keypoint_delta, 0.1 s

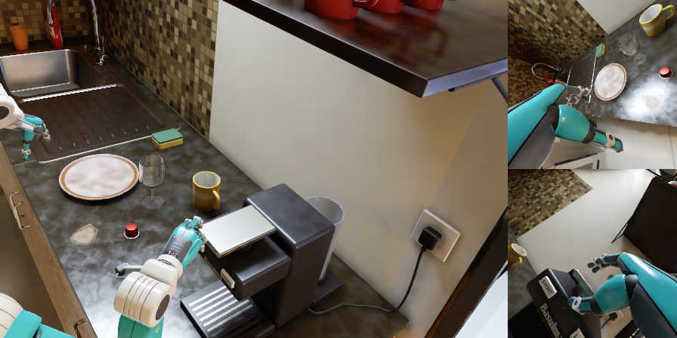R -45 525 508, 26 67 69, 23 -74 63, 45, tips 10 4 82, 16 58 83, 4 59 83, -7 26 44, -15 26 39. L -392 514 725, 0 100 0, -13 0 -99, 63, tips 10 8 81, 14 -69 82, 3 -70 83, -8 -70 80, -19 -69 68. Camera 818, 7 58 81, 99 -12 0

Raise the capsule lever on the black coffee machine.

R513502509499501500499501500t500500500i500500500m500500500r500500500l500500500 L500501500500499500501499500
